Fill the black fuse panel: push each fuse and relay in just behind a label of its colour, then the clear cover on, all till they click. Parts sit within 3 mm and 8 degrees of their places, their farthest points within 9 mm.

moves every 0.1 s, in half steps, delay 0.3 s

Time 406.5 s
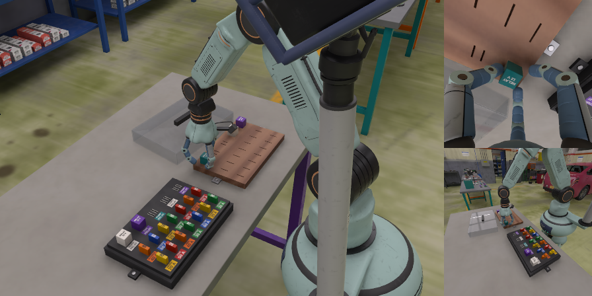C539 R479716511500600500449500414041t500467647i523513647m477513647e518587470

Ri495497500m505497500
Ri495497500m505497500
Ri495497500m505497500
Ri495497500m505497500
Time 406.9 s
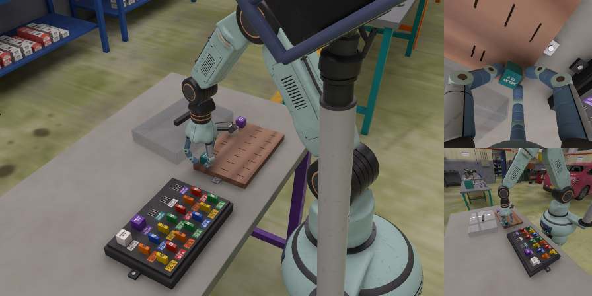C539 R479716511500600500449500414033t500467647i517510647m483510647e518587470

Ri495497500m505497500
Ri494497499m505497499
Ri499500499m506497499
Ri498498499m502499499
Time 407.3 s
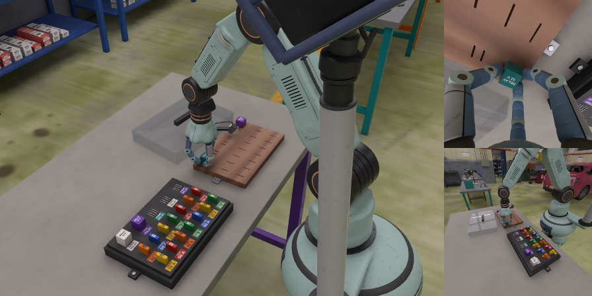C539 R479716511500600500449500414025t500466647i512507647m488507647e518587470

Rt500518494i480487486m519489487
R500498500t500533485i465479467m534480467
R500486500t500542475i460476452m539476452
R499470498
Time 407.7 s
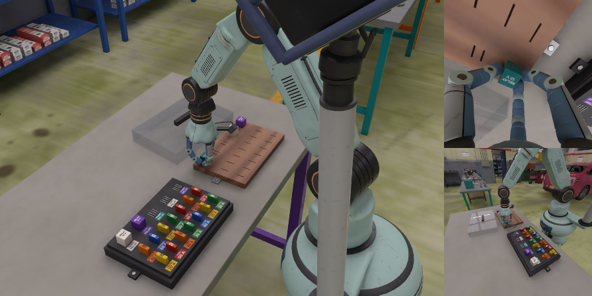C539 R479716511500600500449500414017t500467646i507505646m494505646e518587470

R494446492t500540476i461476452m538476453
R486428478t500539477
R472434451
R457452427
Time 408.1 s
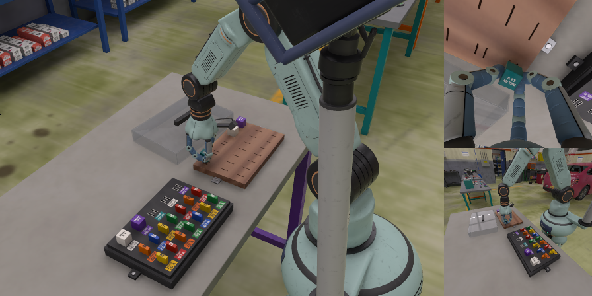C539 R479709510500600500449500414014t500470645i505505645m495505645e521584467

R448474414
R446490408
R445498407
R446500408
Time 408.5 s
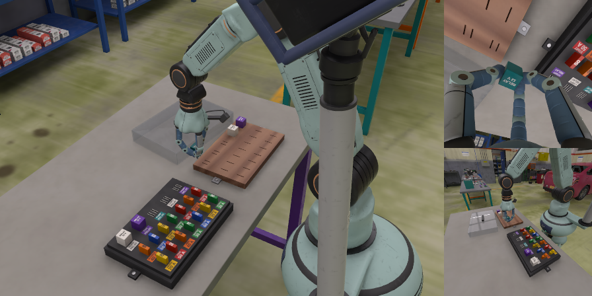C539 R470698496500600500449500414014t500470645i505505645m495505645e524579457

R445502407
R445502407
R446504408
R449510413
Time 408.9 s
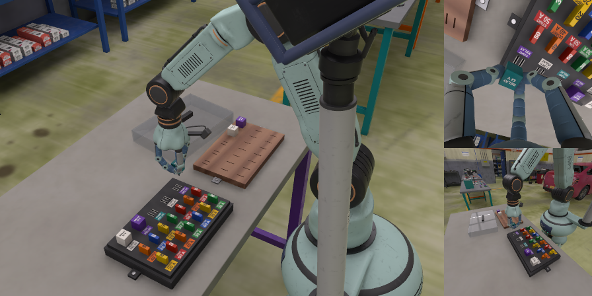C539 R458698475500600500449500414014t500470645i505505645m495505645e520579451

R457522430
R468530449
R483528473
R496522491
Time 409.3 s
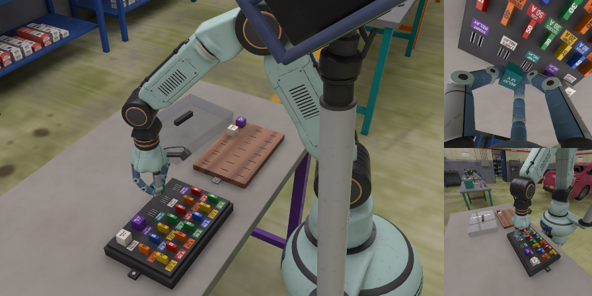C539 R447701456500600500449500414014t500470645i505505645m495505645e513582445

R502514499500500500500
hold
hold
hold
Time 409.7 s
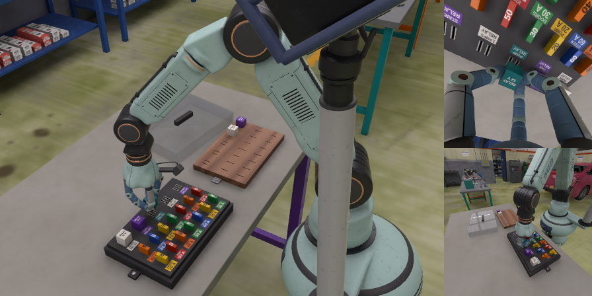C539 R445706453500600500449500414014t500470645i505505645m495505645e509584445

R502508499
R502516499
R500520497
R502520499
R500522500
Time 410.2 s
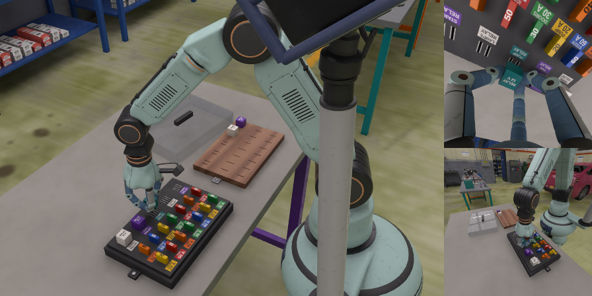C539 R445707452500600500449500414014t500470645i505505645m495505645e508585445

R500524500
R500526500
R500530500
R499526498
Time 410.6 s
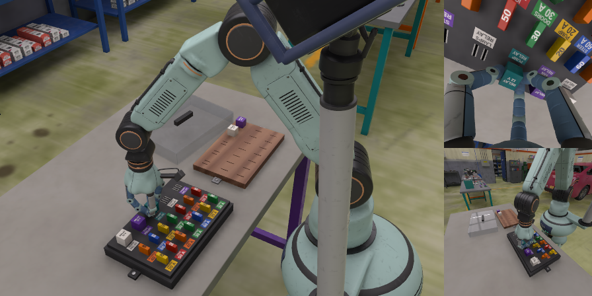C539 R445710452500600500449500414013t500470645i505505645m496505644e506586445

hold
hold
R500512500t500521491i476485480m523485480
R500500500t500501500i499500500m501500500
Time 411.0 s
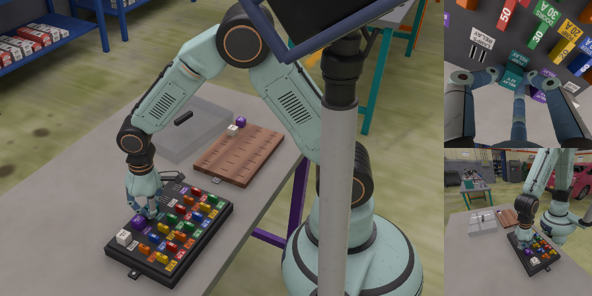C539 R445712452500600500449500414013t500470645i505505645m496505644e505587445

R499498498497500500500t500498500i501501500m499501500
R500498500t500497500i503502500m497502500
R500486500t500490500i514507500m486507500
R502472503t500484501i522511501m478511501
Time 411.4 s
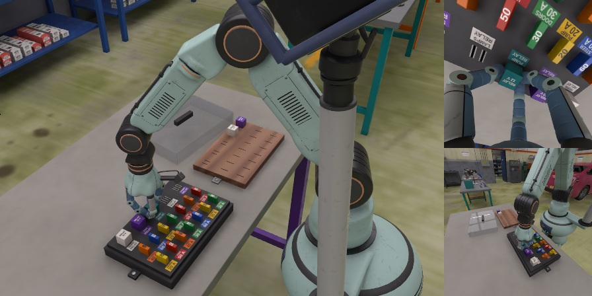C539 R445711452500600499449500414018t500467645i506506646m494507645e506587445

R510460517t500489501i521510501m479510501
R521458536t500499501
R536468563t500506500
R547482582t500509500
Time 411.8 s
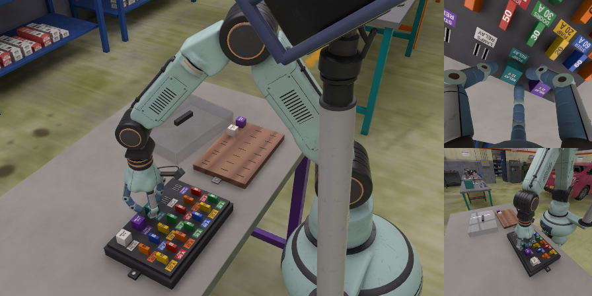C539 R446706454500600499449499414054t500453646i525516646m475516646e509584445

R553494590t500507500
R554498592
R555500593
R555502593
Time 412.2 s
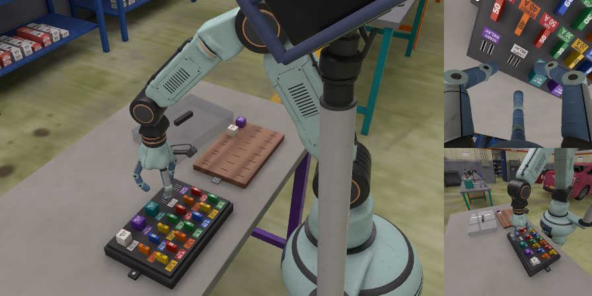C539 R456701470500600499449499414057t500462646i531518646m469519646e517581450

R555502593
R553500593
R554500594
R554502592
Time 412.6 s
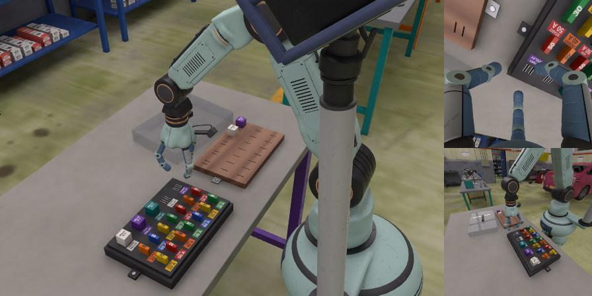C539 R468701491500600499449499414056t500463646i531518646m469519646e522580457

R554502592
R553500593
R554500594
R554502594
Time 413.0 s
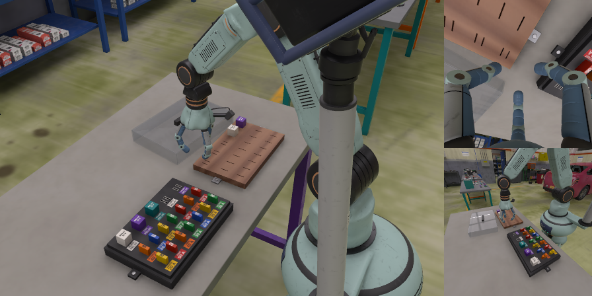C539 R480702511500600499449499414056t500463646i531518646m469519646e525581465

R554504592
R553508590
R547522582
R542536571
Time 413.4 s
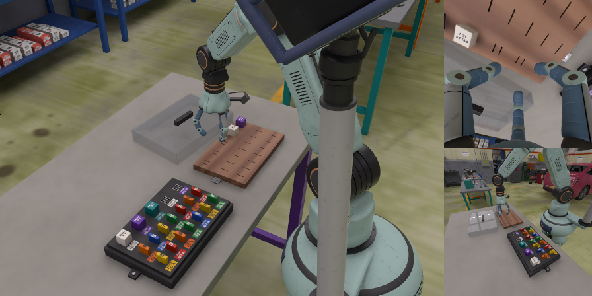C539 R492702532500600499449499414056t500463646i531518646m469519646e527585475

R524550544501500502500
R509556516
R501546502
R499528498502500499500
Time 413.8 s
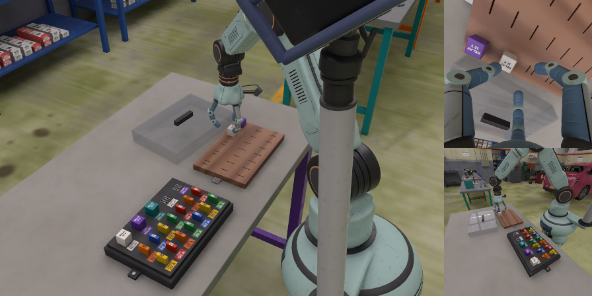C539 R501709547500600499450499414056t500463646i531518646m469519646e528592486

R499514498
hold
R500500500
hold
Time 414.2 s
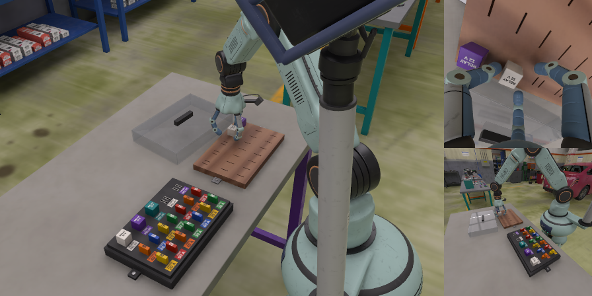C539 R501716547500600499450500414056t500463646i531518646m469519646e526595489

Rt500504500i496497500m503497500
hold
Rt500504500
Rt500504500i496498500m503498500
Rt500499500i496498500m503498500
Rt500499500i496498500m503498500
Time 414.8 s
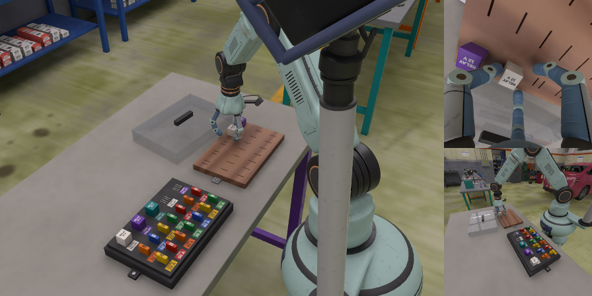C539 R501716547500600500449500414050t500467646i528516646m471516646e526595489

Ri496498500m503498500
Ri496498500m503498500
Ri496498500m503498500
Ri496497500m503499500
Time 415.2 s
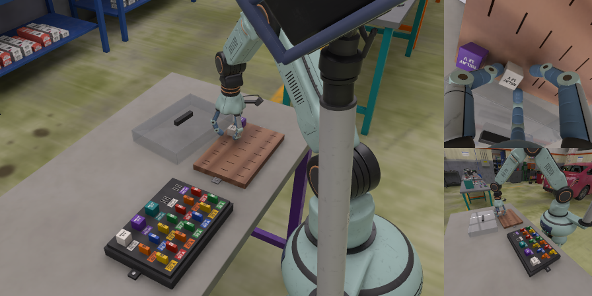C539 R501716547500600500449500414044t500467647i524514646m475514646e526595489

Ri496497500m503499500
Ri496497500m503498501
Ri496498500m499501501
Ri496498500
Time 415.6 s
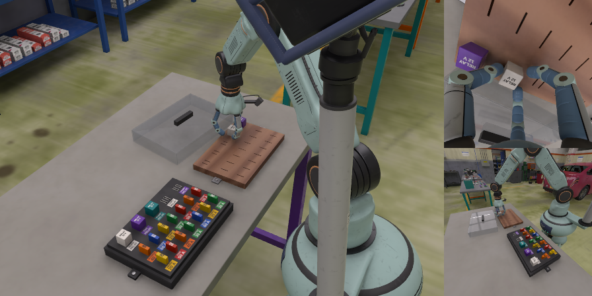C539 R501716547500600500449500414038t500467647i519511646m478512646e526595489

Ri496498500
Ri496498500
Ri496497500
Ri496497500
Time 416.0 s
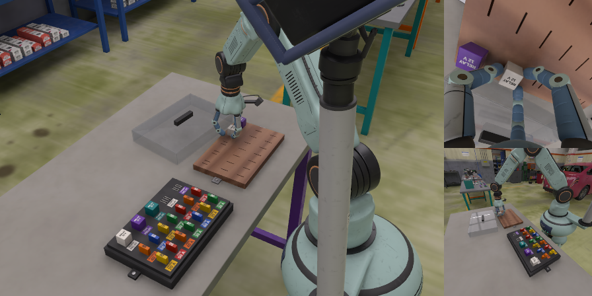C539 R501716547500600500449500414034t500467647i514508647m478513647e526595489

Rt500501500i499499499m502498499
Rt500517494i481489486m521487488
Rt500533485i466480468m537478472
Rt500541476i461476454m540477461
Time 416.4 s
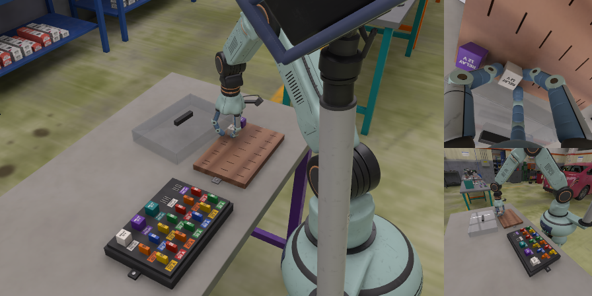C539 R501716547500600500449500414032t500466647i511507647m478513647e526595489

Rt500540476i468477461m531481469
Rt500540476i467476459m531481469
hold
hold
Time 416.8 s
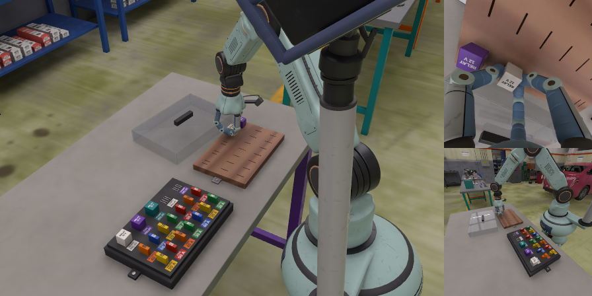C539 R501716548500600500450500414015t500470645i502506642m492506640e526595489

R499484498
R498466497
R491442487
R483426473
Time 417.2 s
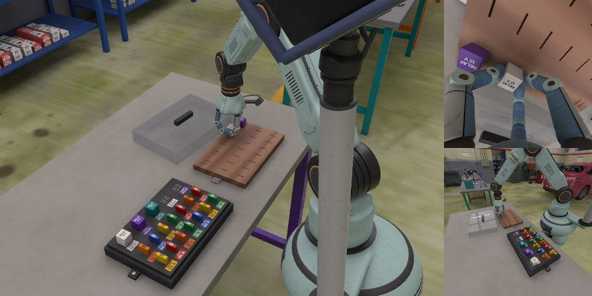C539 R501716548500600500450500414015t500471645i502506642m492506640e527594488

R468436446
R455456421
R447476410
R446490406
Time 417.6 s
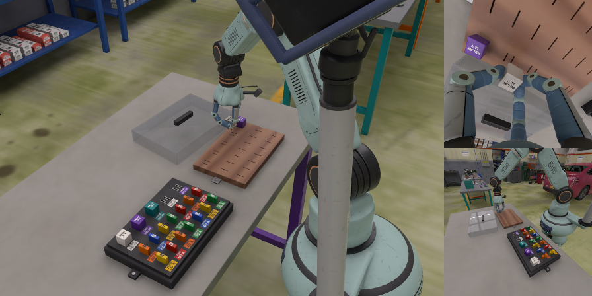C539 R498703543500600500449500414015t500471645i501507642m492507640e528587479

R445498404
R442500403
R442500403
R445500404
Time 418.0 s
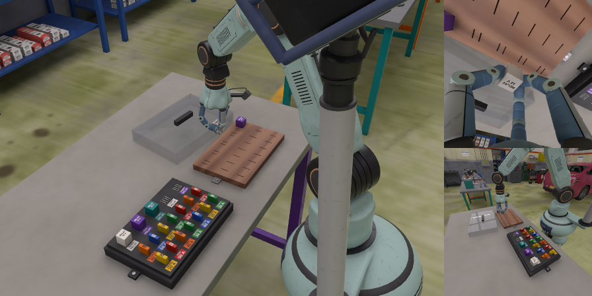C539 R487699523500600500449500414015t500471645i501507642m492507640e527581467

R445500404
R444498405
R444498405
R442500403500500500500
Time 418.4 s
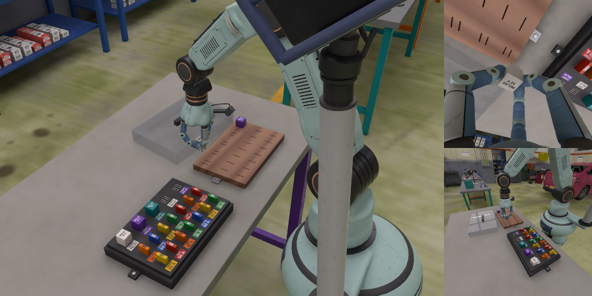C539 R474699502500600500449500414015t500471645i501507642m492507640e525579458

R445504407
R446510408
R455522424
R467530445
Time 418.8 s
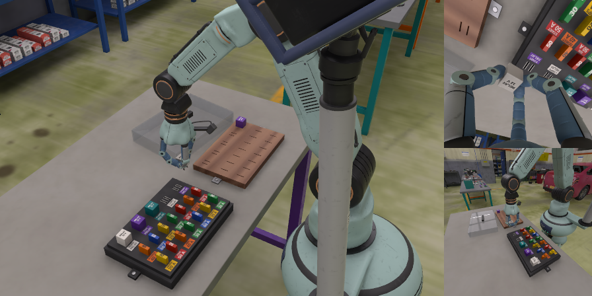C539 R462698481500600500449501414015t500471645i501507642m492507640e521579451

R482530471
R493524490
R499512498
R500504500
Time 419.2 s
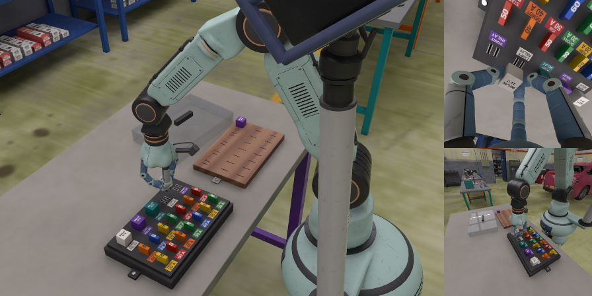C539 R453703465500600500449500414015t500471645i501507642m492507640e514582449

hold
hold
R502508499501494502500
R505518496505488504500
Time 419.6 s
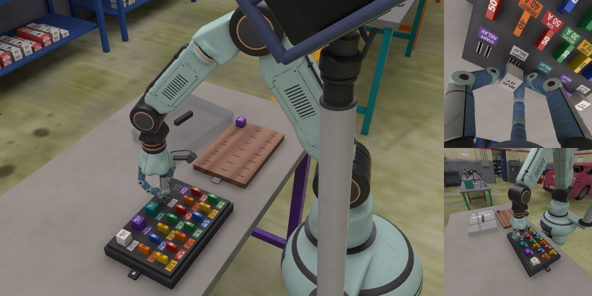C539 R453706465500600500449500414015t500471645i501507642m492507640e513583449

R505522496
R502520499
R500520503
R500526500
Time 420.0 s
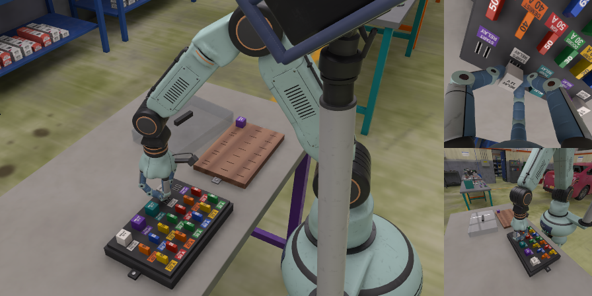C539 R453709464498600502454501411015t500471645i501507642m492507640e512583449

R500532500
R502532499
R502528499
Rt500537478
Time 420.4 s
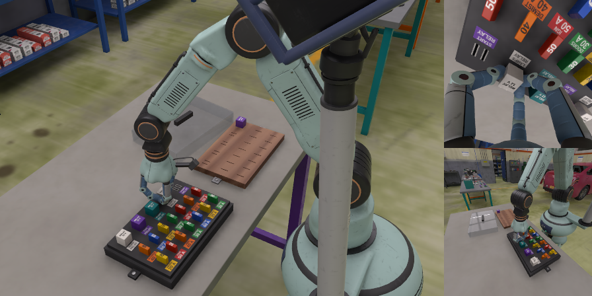C539 R453712465498600502454501411015t500472645i501507642m492507640e510584449

R499522498497500500500
hold
Rm531479468
R499520498t500529486i473480472m525483478
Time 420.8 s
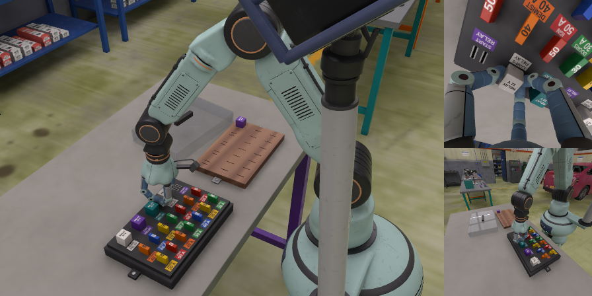C539 R453713465498600503455501411015t500472644i501508642m492508640e510585449

R499510498t500511496i489492492m510493494
R499500498t500499500i501500500m499500500
R499498498t500497500i502501500m498502500
R499498498t500496500i503502500m497503500
R500486500t500488501i522510502m484508503
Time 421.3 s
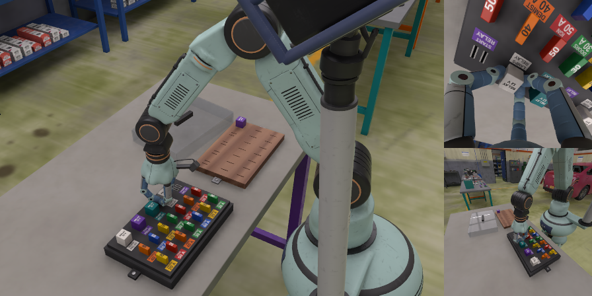C539 R453712465498600502455501411017t500470644i502508643m491508641e510584449

R501472504t500485502i524510503m482508505
R509458516t500492502i521507503m484507504
R520454535t500502501i512503501m491504502
R536464560t500508500i506501501m495502501
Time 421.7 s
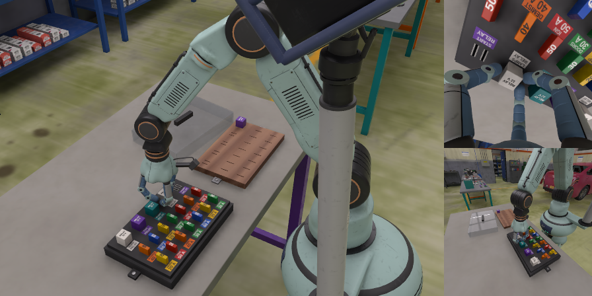C539 R453709465498600502454501411045t500458646i519515645m479514644e512583449

R547480582499502498500t500507500
R551492591
R554498594i501500500
R554500592502502499500
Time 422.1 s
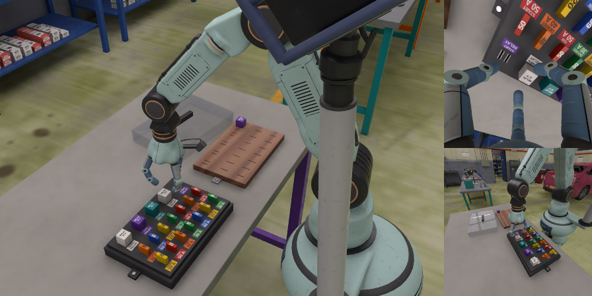C539 R460701477498600501454500411057t500462646i531518647m470518646e520579452

R554502592m499500500
R555502593499502498500
R553502593499502498500
R553502593
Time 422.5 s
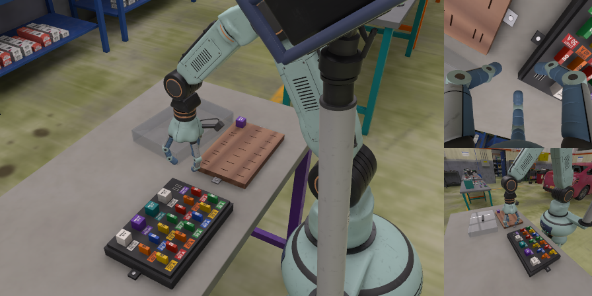C539 R472701498498600501453500412056t500464646i531518647m469518646e524579458

R554502594502502499500
R554500594
R554500594500502497500
R553502593
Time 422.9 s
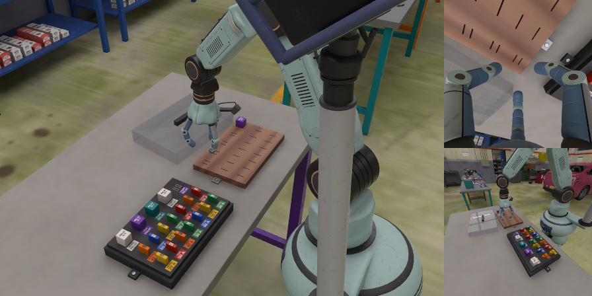C539 R484701518499600500452499412057t500464646i531518647m468518646e526582467

R554502592500502500500
R555504593500502500500
R551508591
R547520585502502499500
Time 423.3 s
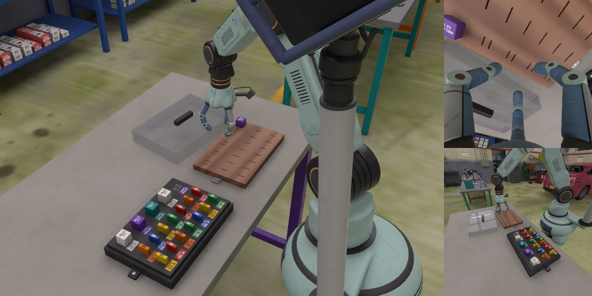C539 R496702539499600499451499413057t500464646i531518647m468518646e529586478

R540534572
R526550543
R511558515
R501546502
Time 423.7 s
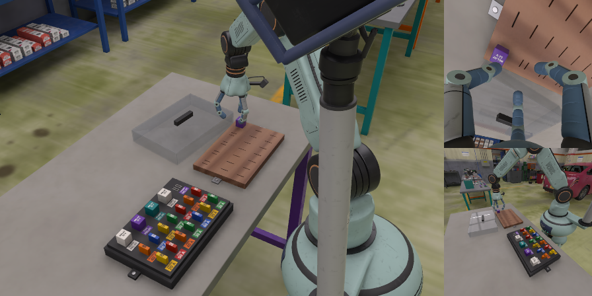C539 R507706558500600499450499414057t500464646i531518647m468518646e531594490

R499528498
R499512498
hold
Rm498500501
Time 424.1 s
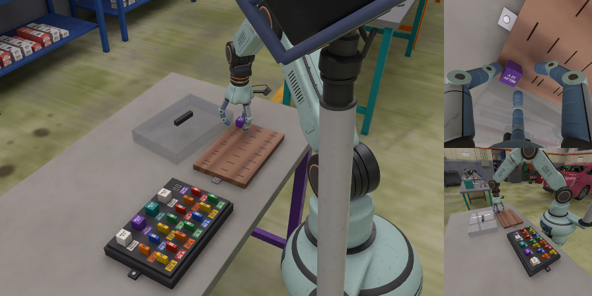C539 R508715560500600500450499414056t500464646i531518647m470518646e530599495

Rm498500501
hold
Rt500504500i496497500m504498500
R498500501t500505500m505497500
